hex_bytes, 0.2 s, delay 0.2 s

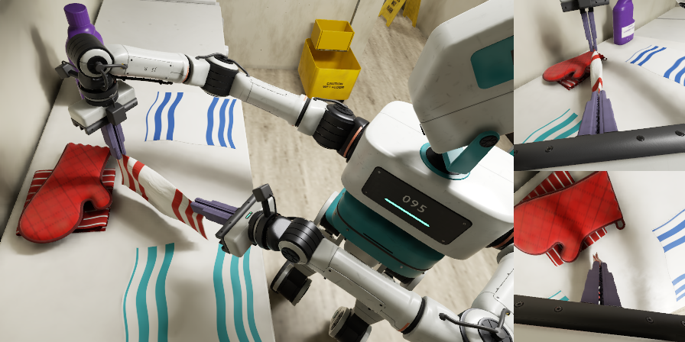R -254 626 539, 1 100 0, 57 0 82, 3. L -47 622 400, -73 46 51, 58 0 82, 3. Camera 765, 10 77 63, 99 -13 0

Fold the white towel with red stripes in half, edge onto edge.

7FF7FE8008008007FFF508057F97F7801800800FD2
